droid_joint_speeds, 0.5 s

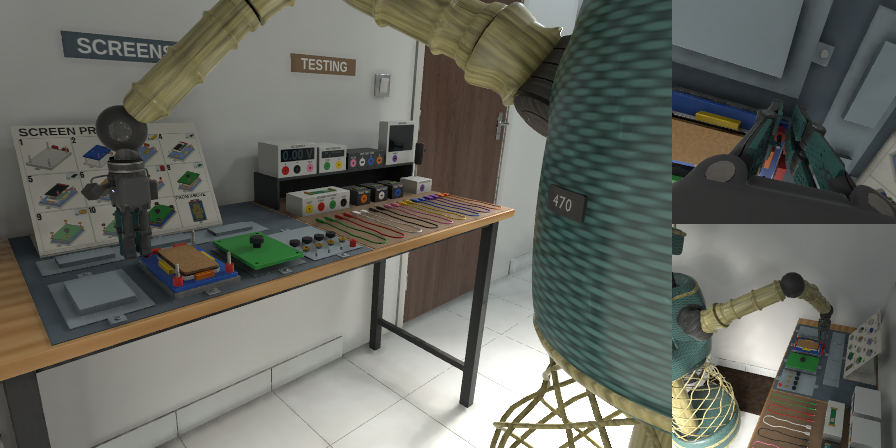R joints 127 34 13 89 -45 -46 -21, 798 -439 45, 0 1 -100, 58 -82 0, 15. Torso joints 620. Base. Camera 487 412 349, -10 -95 -29, -99 10 3

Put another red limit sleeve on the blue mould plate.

[-0.01, 0.00, 0.00, 0.00, 0.00, 0.01, 0.00, 1.00, 0.000, 0.000, 0.000, 0.000]
